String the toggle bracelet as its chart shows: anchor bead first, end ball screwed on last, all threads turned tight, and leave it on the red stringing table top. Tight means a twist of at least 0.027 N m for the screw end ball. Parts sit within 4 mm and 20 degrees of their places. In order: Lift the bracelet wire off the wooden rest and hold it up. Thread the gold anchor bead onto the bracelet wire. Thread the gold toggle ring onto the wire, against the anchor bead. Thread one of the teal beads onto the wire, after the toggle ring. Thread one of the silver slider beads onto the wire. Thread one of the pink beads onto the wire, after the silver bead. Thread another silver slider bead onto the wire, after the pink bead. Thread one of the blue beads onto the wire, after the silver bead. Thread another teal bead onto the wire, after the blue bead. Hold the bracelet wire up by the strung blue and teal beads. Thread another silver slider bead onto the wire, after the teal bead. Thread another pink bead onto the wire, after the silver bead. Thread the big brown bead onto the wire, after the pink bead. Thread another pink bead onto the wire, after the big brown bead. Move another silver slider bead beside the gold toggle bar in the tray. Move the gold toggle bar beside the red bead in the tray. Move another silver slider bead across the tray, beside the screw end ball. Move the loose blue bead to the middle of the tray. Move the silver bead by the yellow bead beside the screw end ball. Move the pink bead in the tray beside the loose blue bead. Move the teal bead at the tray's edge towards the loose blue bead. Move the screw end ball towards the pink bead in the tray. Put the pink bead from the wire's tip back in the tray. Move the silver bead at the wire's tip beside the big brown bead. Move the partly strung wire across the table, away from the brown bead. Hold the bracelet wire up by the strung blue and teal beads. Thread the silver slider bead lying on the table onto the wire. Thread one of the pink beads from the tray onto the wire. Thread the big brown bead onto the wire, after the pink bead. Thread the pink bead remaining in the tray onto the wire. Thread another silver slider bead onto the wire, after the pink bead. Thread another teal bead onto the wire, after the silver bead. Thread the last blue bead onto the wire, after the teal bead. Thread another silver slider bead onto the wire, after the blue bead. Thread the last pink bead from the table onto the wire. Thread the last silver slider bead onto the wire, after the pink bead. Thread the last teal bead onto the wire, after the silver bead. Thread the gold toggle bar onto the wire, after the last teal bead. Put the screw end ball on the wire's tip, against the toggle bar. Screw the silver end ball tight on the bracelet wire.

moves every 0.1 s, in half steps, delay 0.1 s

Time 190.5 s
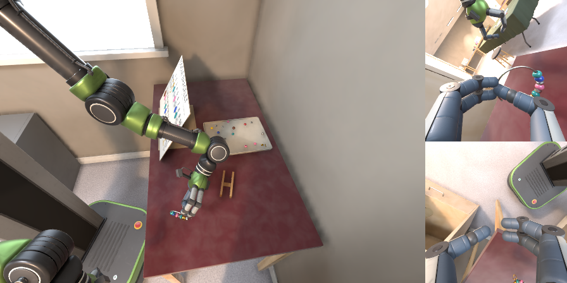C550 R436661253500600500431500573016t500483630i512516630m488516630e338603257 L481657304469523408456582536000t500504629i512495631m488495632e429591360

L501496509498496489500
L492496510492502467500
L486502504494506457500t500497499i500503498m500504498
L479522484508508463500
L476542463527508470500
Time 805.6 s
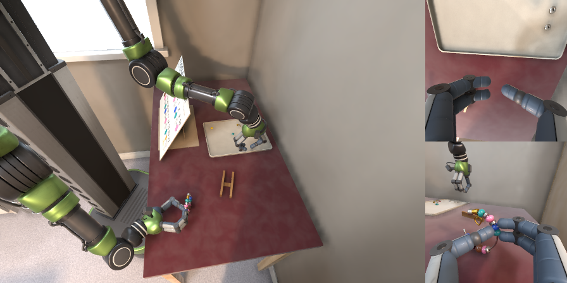C550 R481668312596496529528481406005t500489628i512511630m488511630e392596307 L541662378495600496599506515016t500517630i512484631m488484631e446592408

L577558612508488494500
L572560606505488493500
L559554589502490493500
L543542566501492494500
L523526538501496494500
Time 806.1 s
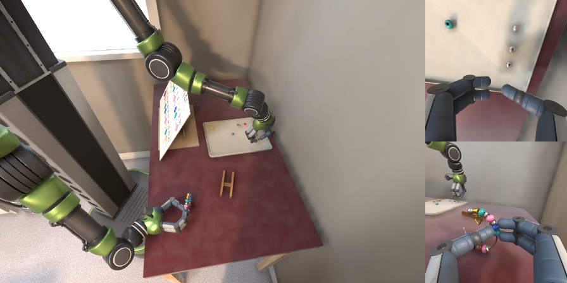C550 R481669312596496529528481406005t500489628i512511630m488511630e393596307 L556673398498600500597502523016t500517630i512484631m488484631e460586411

hold
L501502507
hold
hold
Rt500503499i500493495
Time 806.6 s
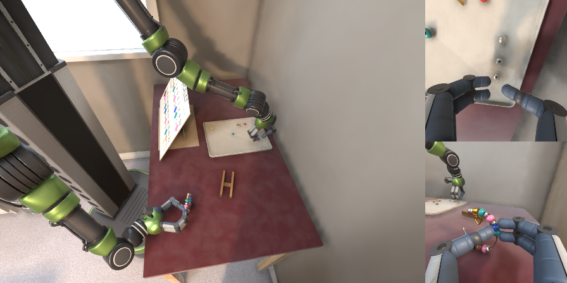C550 R481669313596496529528481406005t500489628i512511630m488510630e393596307 L559676403500600500597500525016t500517630i512484631m488484631e464584412

hold
hold
hold
hold
hold
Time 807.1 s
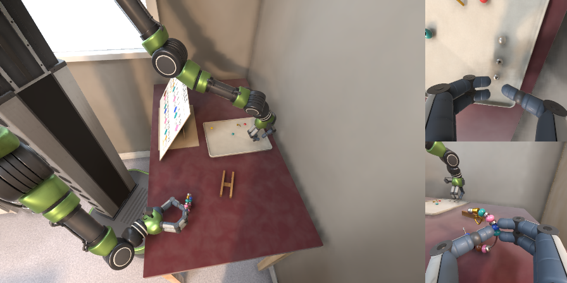C550 R481669313596496529528481406005t500488629i512511630m488510630e393596307 L559676403500600500597500525016t500517630i512484631m488484631e464584412

hold
hold
hold
hold
L500508503498498504500
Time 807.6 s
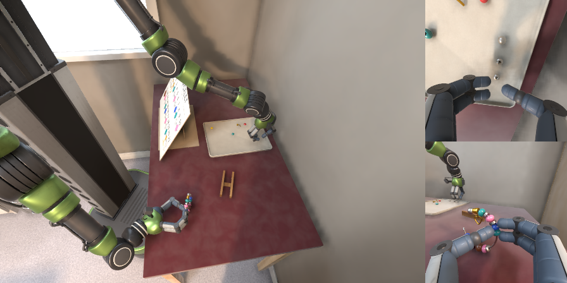C550 R481669313596496529528481406005t500488629i512511630m488510630e393596307 L559676403500600500597500525016t500517630i512484631m488484631e464584412

L501518504498498507500
L501526504
L500526503
L497520500
hold
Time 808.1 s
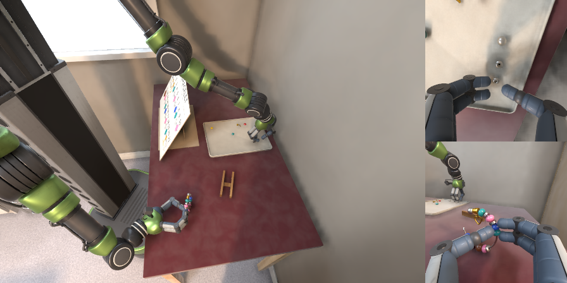C550 R481669313596496529528481406005t500488629i512511630m488510630e393596307 L559680404497600499597503526016t500517630i512484631m488484631e469581412

hold
hold
hold
hold
hold
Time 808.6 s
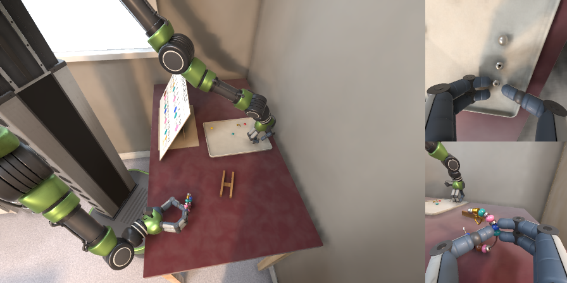C550 R481669313596496529528481406005t500488629i512511630m488510630e393596307 L559681404497600499597503526016t500517630i512484631m488484631e470580411

hold
hold
hold
hold
hold
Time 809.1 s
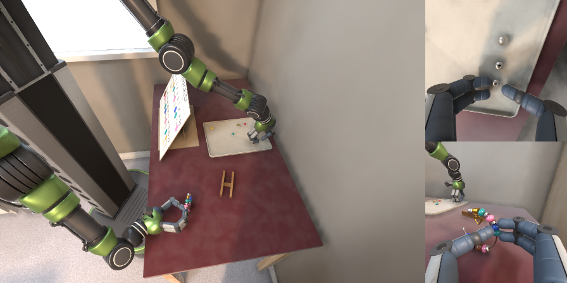C550 R481669313596496529528481406005t500488629i512511630m488510630e393596307 L559681404497600499597503526016t500517630i512484631m488484631e470580411

hold
L498502501
L498504501t500495500i500504500m500504500
L498504501i500505500m500505500
Lt500495500i500505500m500505500
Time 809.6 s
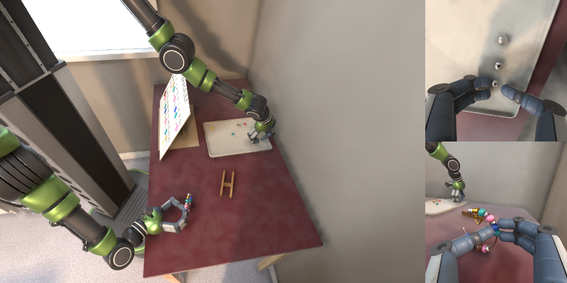C550 R481669313596496529528481406005t500488629i512511630m488510630e393596307 L559682404497600499597503526012t500515630i512485631m488486631e471580411

Lt500495500i500505500m500505500
L494502499t500495500i500505500m500505500
Lt500495500i500505500m500505500
Lt500500501i500501499m500502500
Lt500499499i500503498m500500499
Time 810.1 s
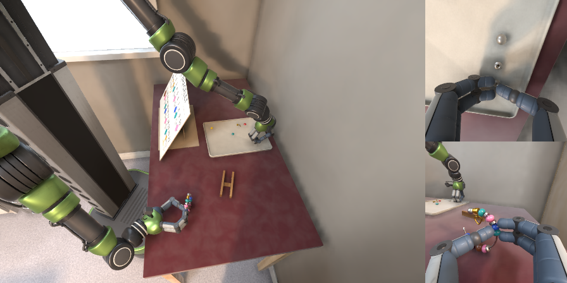C550 R481669313596496529528481406005t500488629i512511630m488510630e393596307 L560682404497600499597503526000t500509629i512490632m488493631e472579411

Lt500498498i500504497m500500499
hold
L496502501t500497499m500502499
L496504501
hold
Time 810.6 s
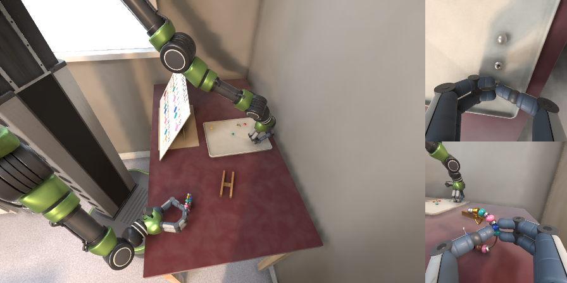C550 R481669312596496529528481406005t500488629i512511630m488510630e393596307 L559682404497600499597503526000t500508628i512490631m488494630e472579411

L496498501
L494492502
L496482501
L496472501
L497462500
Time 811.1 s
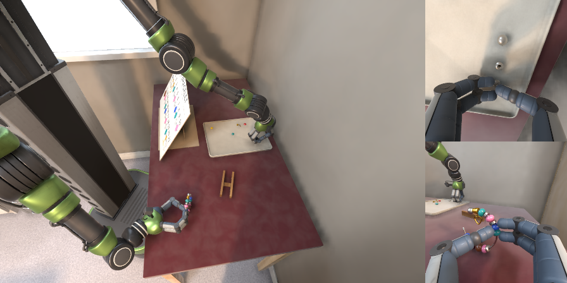C550 R481669312596496529528481406005t500488629i512511630m488510630e393596307 L559681404497600499597503526000t500508629i512489631m488495629e471580411

L496458501
L496468501
hold
hold
L500494500
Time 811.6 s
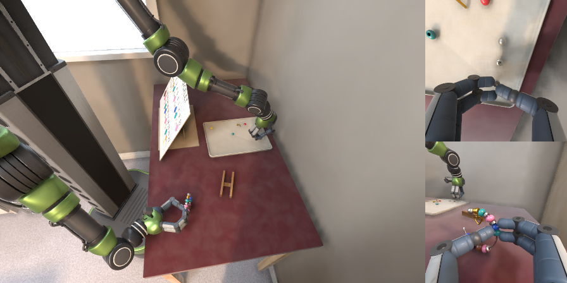C550 R481669313596496529528481406005t500488629i512511630m488510630e393596307 L559675404497600499597503526000t500508629i512489631m488495629e465584412

hold
hold
hold
hold
hold
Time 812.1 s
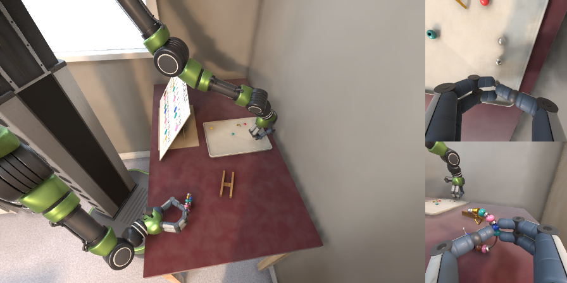C550 R481669313596496529528481406005t500488629i512511630m488510630e393596307 L559675404497600499597503526000t500508629i512489631m488495629e465584412

hold
hold
hold
hold
L484488487501506504500
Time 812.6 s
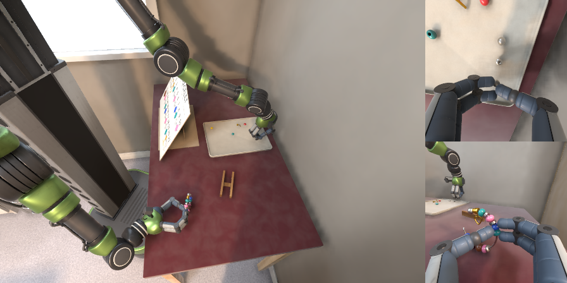C550 R481669313596496529528481406005t500488629i512511630m488510630e393596307 L559675404497600499597503526000t500508629i512489631m488495629e465584412

L469476468501510507500
L447464440499516508500
L428456419498518510500
L414452402495520507500
L409450396494520505500
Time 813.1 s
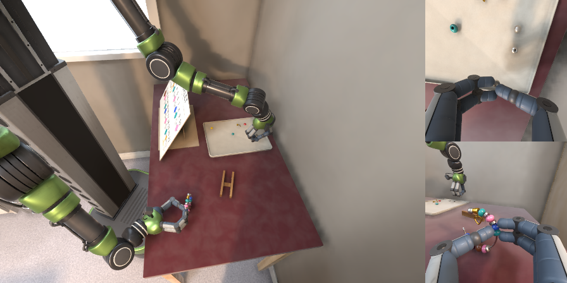C550 R481669313596496529528481406005t500488629i512511630m488510630e393596307 L553671397493600500598506520000t500508629i512489631m488495629e459587411

L405450394493518503500
L405450394493518503500
L402452394491518502500
L401454395488520502500
L398460395487520500500
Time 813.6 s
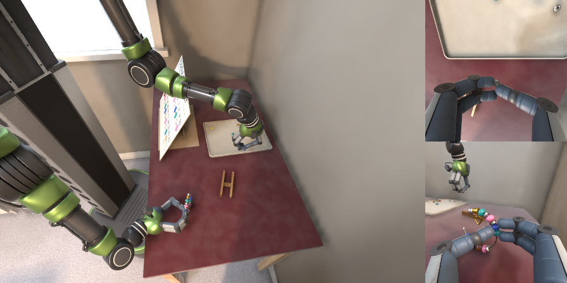C550 R481669312596496529528481406005t500488629i512511630m488510630e393596307 L536662377491600497599509507000t500508629i512489631m488495629e443593409

L395466397487520500500
L392474397486520498500
L389484400485522497500
L386494402483524495500
L384504406483524495500
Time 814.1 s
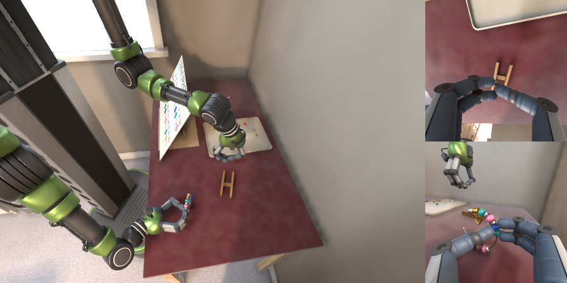C550 R481669312596496529528481406005t500488629i512511630m488510630e393596307 L514656355492599489599507491000t500508629i512489631m488495629e431596410

L382516410482526494500
L383526415481528492500
L382540420478532489500
L388548428476534489500
L409548445474534487500
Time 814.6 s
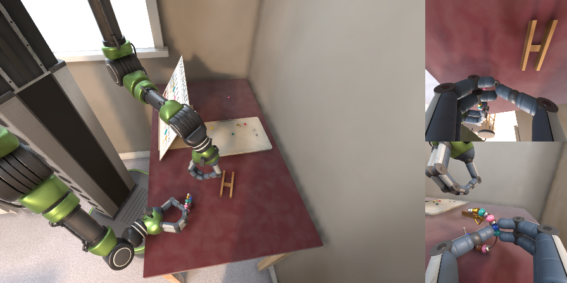C550 R481669312596496529528481406005t500488629i512511630m488510630e393596307 L492660337494598479596500473000t500508629i512489631m488495629e420598416

L433542461476532486500
L461536477481524489500
L479532486
Ri500494496 L491526489
L497522493
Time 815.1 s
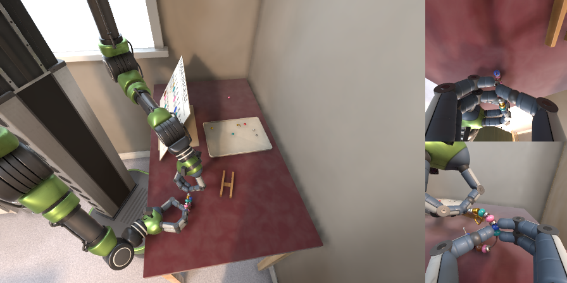C550 R481669312596496529528481406005t500488629i512511630m488510630e393596306 L482667330497595469590489458000t500508629i512489631m488495629e415598421

L499514496
hold
R498498501
L498500501
hold
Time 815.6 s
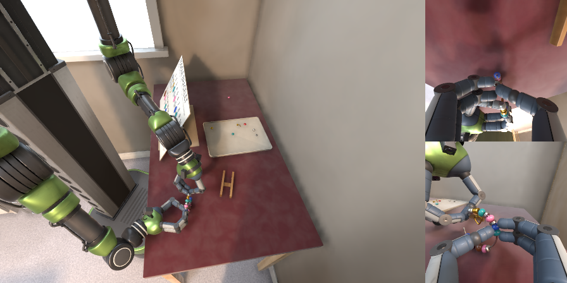C550 R481669312596496529528481406005t500488629i512511630m488510630e393596307 L482670329496595468590489457000t500508629i512489631m488495629e416598421

hold
hold
hold
L502506499
L502514496
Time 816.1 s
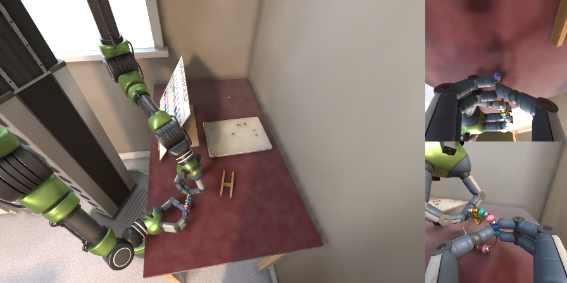C550 R481669312596496529528481406005t500488629i512511630m488510630e393596307 L482670329496595468590489457000t500508629i512489631m488495629e416598420

L502516496
L500514497
L499510498
L499510498
hold
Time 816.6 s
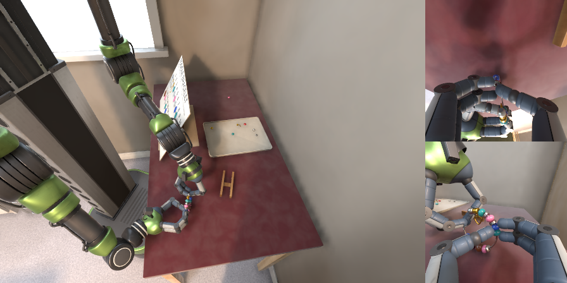C550 R481669312596496529528481406005t500488629i512511630m488510630e393596307 L482673328497595468590489457000t500508629i512489631m488495629e417598419

L499506498
hold
L497502500
hold
hold
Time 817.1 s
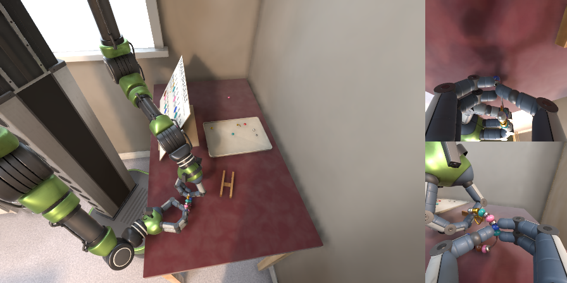C550 R481669312596496529528481406005t500488629i512511630m488510630e393596307 L482674328496595468590489457000t500508629i512489631m488495629e417598419

hold
hold
hold
hold
hold
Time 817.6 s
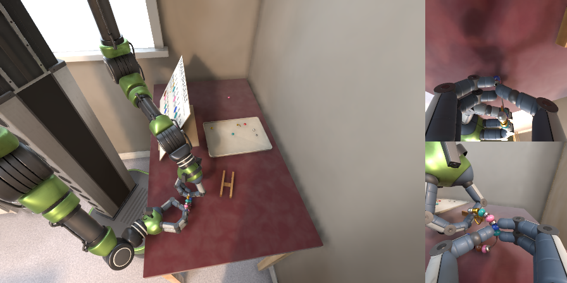C550 R481669312596496529528481406005t500488629i512511630m488510630e393596307 L482674328496595468590489457000t500508629i512489631m488495629e417598419

Lt500497498i500504499
hold
L498500501
L498502501
L499504498
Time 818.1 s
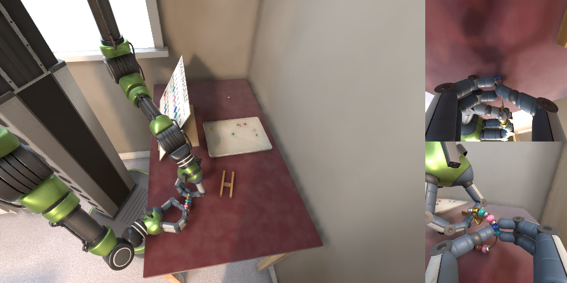C550 R481669312596496529528481406005t500488629i512511630m488510630e393596307 L482674328496595468590489457000t500507629i512489632m488495629e417598419

L499506498
hold
hold
hold
hold
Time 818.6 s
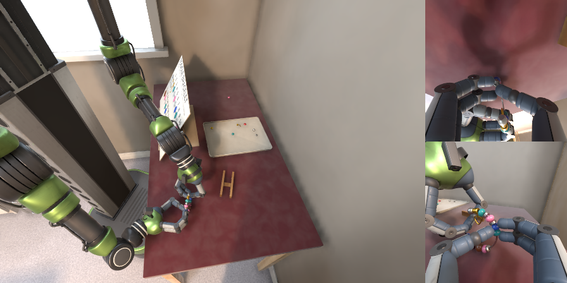C550 R481669312596496529528481406005t500488629i512511630m488510630e393596307 L482675328496595468590489457000t500507629i512489632m488495629e418598418

hold
hold
hold
hold
Lt500498498
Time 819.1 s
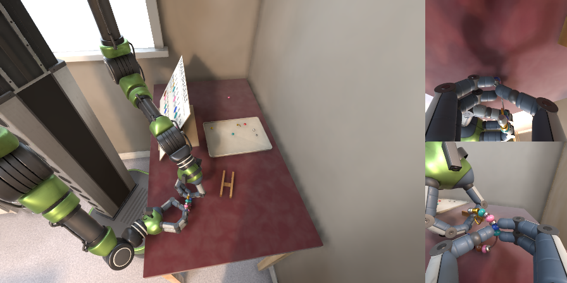C550 R481669312596496529528481406005t500488629i512511630m488510630e393596307 L482675328496595468590489457000t500507629i512489632m488495629e418598418

Lt500499499i500502499
Lt500501500i500499500
Lt500502500i500498500m500498500
Lt500503500i500496500m500496500
Lt500506500i500494499m500492500
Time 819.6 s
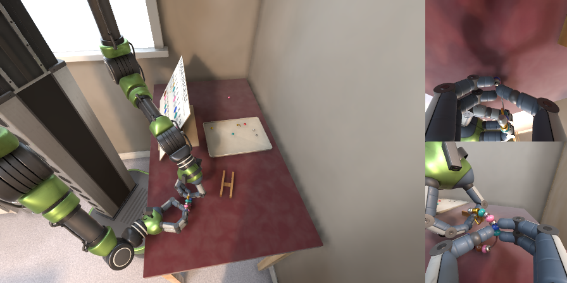C550 R481669312596496529528481406005t500488629i512511630m488510630e393596307 L482675328496595468590489457000t500509628i512488632m488494629e418598418

Lt500508501m500491501
Li500497499m500492501
Lm500495501
hold
hold
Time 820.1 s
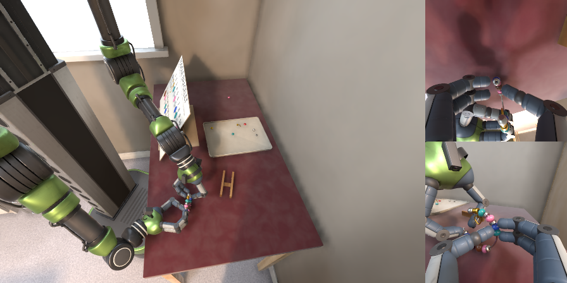C550 R481669312596496529528481406005t500488629i512511630m488510630e393596307 L482675328496595468590489457016t500517629i512483631m488485630e418598418

L498498501
L498494501
L498486504
L499476508t500501500
L501472514503492503500
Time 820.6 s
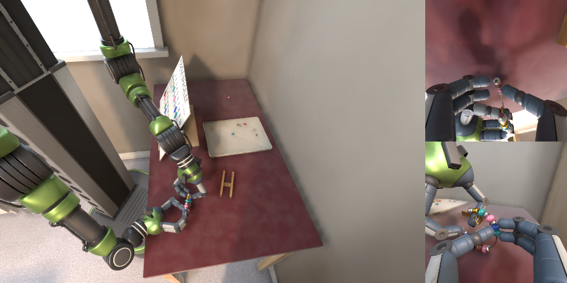C550 R481669312596496529528481406005t500488629i512511630m488510630e393596307 L482674328497595468590489457017t500517629i512483631m488484630e417598418

L506472521508480509500
R498496501 L513468533511468514500
R498494501 L524462550514460517500
R498492501 L538452570517456517500
R498490501 L549446589517454517500
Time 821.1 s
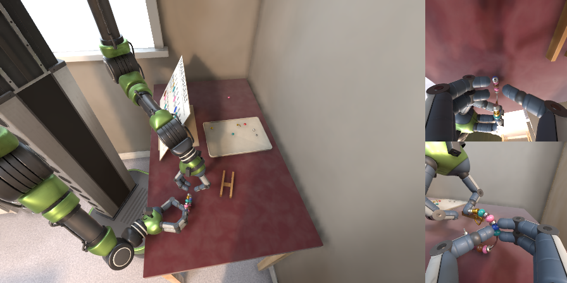C550 R481668312596496529528481406005t500488629i512511630m488510630e392596307 L484668333495596472596497472018t500518629i512483631m488484630e417598419

L557442606517454517500
R498494501 L561442618515454516500
L563444624517456515500
L564446625516460513500
L566450627516462513500
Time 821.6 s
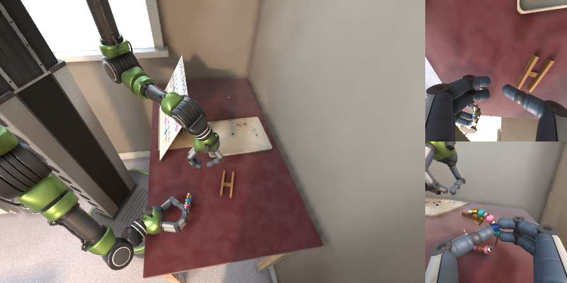C550 R481667312596496529528481406005t500488629i512511630m488510630e391597308 L495658354491597479600509501018t500518629i512483631m488484630e416598420

L565452630514462512500
R498502501 L565456632516464510500
R498504501 L565460635515464509500
R498504501 L565466635515464509500
R498504501 L562470638515464509500
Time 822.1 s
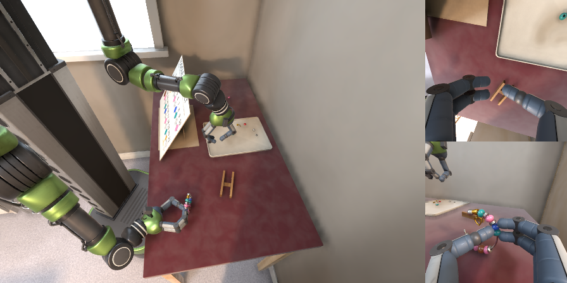C550 R481668312596496529528481406005t500488629i512511630m488510630e391597308 L508649378488598485595515526018t500518629i512483631m488484630e419598418

R498504501 L560476639515464509500
L560480642515464506500
L555488643515464506500
L552494645515464506500
L548502646514462504500
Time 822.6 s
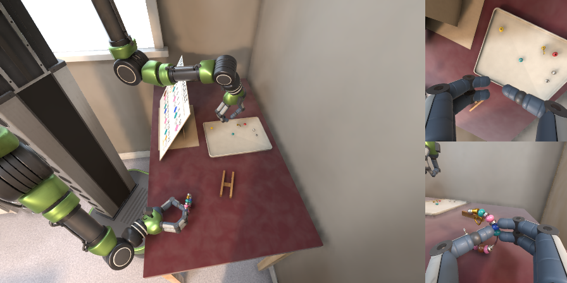C550 R481668312596496529528481406005t500488629i512511630m488510630e393596307 L519645404486599491585517550018t500518629i512483631m488484630e427597418

L545510646515462503500
L540518645514462502500
Rt500504498i500495496 L534526645514462502500
L528534644514462499500
L524542645514462499500
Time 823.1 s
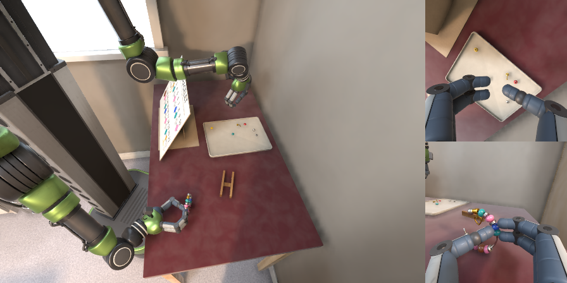C550 R481669313596496529528481406005t500488629i512511630m488510630e393596307 L528648432485599495569514571018t500518629i512483631m488484630e437596420

L517552643513460497500
L513558641512460496500
L505564637512460496500
L500570634512460493500
L494574630511460491500
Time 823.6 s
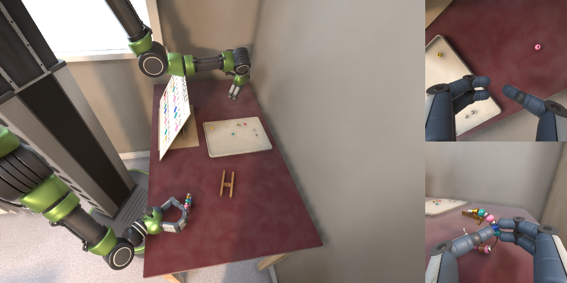C550 R481669313596496529528481406005t500489628i512511630m488510630e393596307 L531657456487599498551508586018t500518629i512483631m488484630e445593426

L490578628508458488500
L488576620506456485500
L487574608505454483500
L487560580502458483500
L490540552502466486500
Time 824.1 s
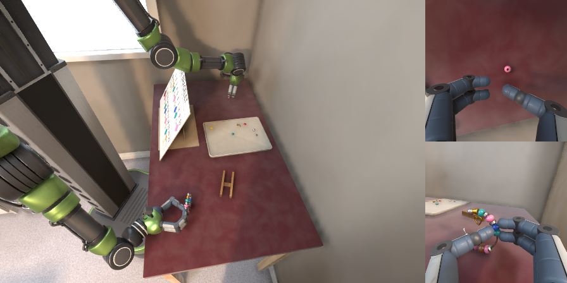C550 R481669313596496529528481406005t500489628i512511630m488510630e392596307 L530673482495600500522501597018t500518629i512483631m488484630e452590434

L493520526501476489500
hold
L497502503
hold
hold
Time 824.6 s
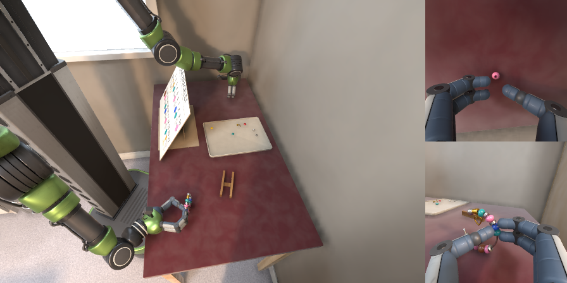C550 R481669313596496529528481406005t500489628i512511630m488510630e393596307 L529677487500600500509500600018t500518629i512483631m488484630e454588437

hold
hold
hold
L497496497
hold
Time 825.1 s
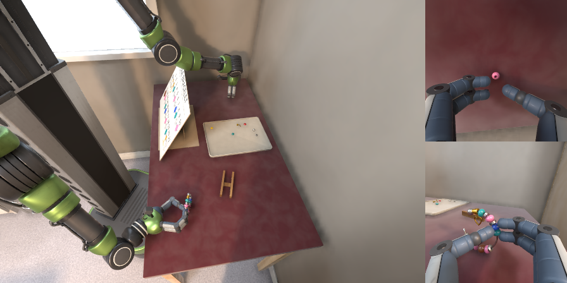C550 R481669313596496529528481406005t500489628i512511630m488510630e393596307 L529678487500600500509500600018t500518629i512483631m488484630e455588437

hold
hold
hold
hold
hold
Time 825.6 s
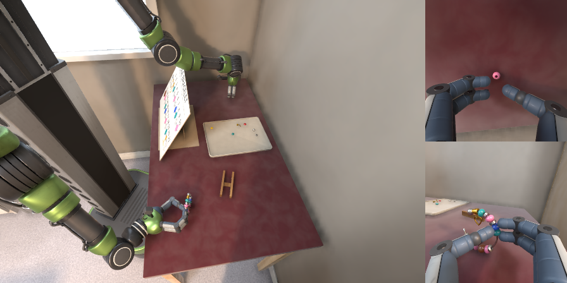C550 R481669313596496529528481406005t500489628i512511630m488510630e393596307 L529677487500600500509500600018t500518629i512483631m488484630e454588437

hold
hold
hold
hold
hold
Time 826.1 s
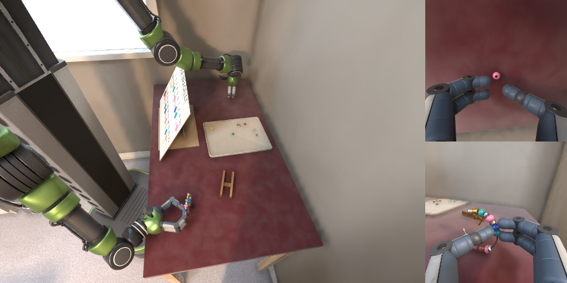C550 R481669313596496529528481406005t500489628i512511630m488510630e393596307 L529677487500600500509500600018t500518629i512483631m488484630e454588437

hold
hold
hold
L494508499496500501500
L489516499493500501500
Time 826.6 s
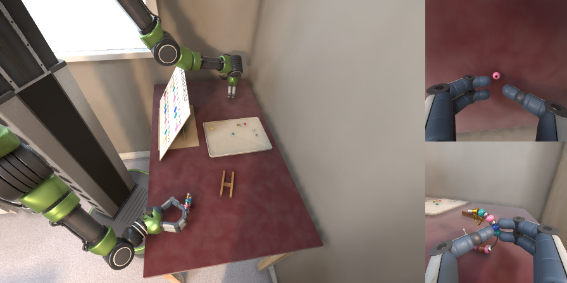C550 R481669313596496529528481406005t500489628i512511630m488510630e393596307 L529677487500600500509500600018t500518629i512483631m488484630e454588437

L487524500
L490526500496502501500
L496522501
L497518500
hold
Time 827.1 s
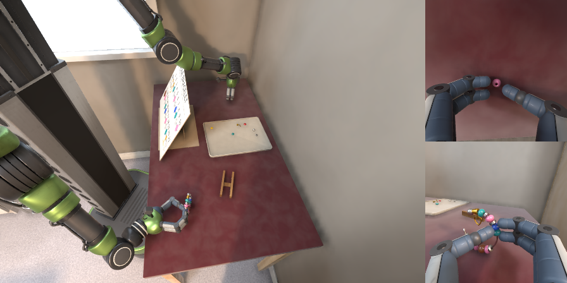C550 R481668313596496529528481406005t500489628i512511630m488510630e393596307 L528682487499600497510503599018t500518629i512483631m488484630e456587438

hold
hold
Lt500497501i500505500m500504501
Lt500496501
Lt500496500i500505499m500505500
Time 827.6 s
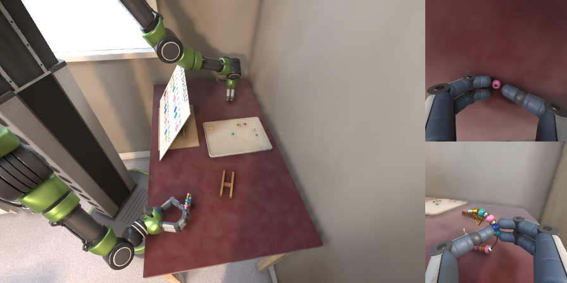C550 R481668313596496529528481406005t500489628i512511630m488510630e393596307 L528683487500600497510503599014t500516629i512485631m488485631e457586439

Lt500495500i500505499m500506499
Lt500495501i500505500m500506500
Lt500496500i500505500m500505500
Lt500501500i500499500m500505500
Lt500499499i500502498m500500499
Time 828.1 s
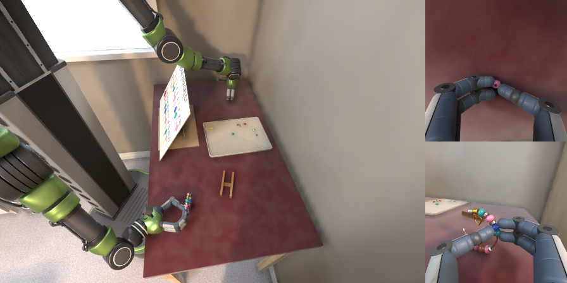C550 R481668313596496529528481406005t500489628i512511630m488510630e393596307 L528683487500600497510503599004t500511630i512489632m488492631e457586439

Lt500497498i500503498m500501499
hold
hold
L497500500i500504498
L497502500
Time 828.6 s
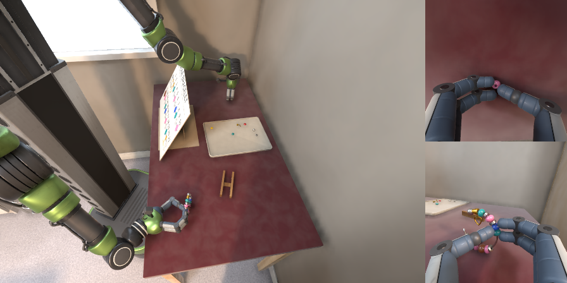C550 R481669313596496529528481406005t500489628i512511630m488510630e393596307 L528683487499600497510503599002t500511629i512489631m488494630e457586439

hold
hold
L497498500
L497490500
L497482500
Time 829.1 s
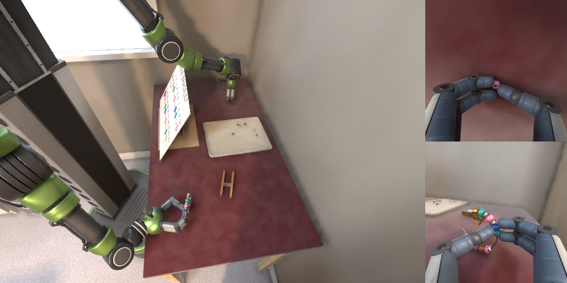C550 R481669313596496529528481406005t500489628i512511630m488510630e393596307 L528683487499600497510503599002t500510628i512489631m488494630e457586439

L499472498
L499462498
L497460497
L497468497
L497478500
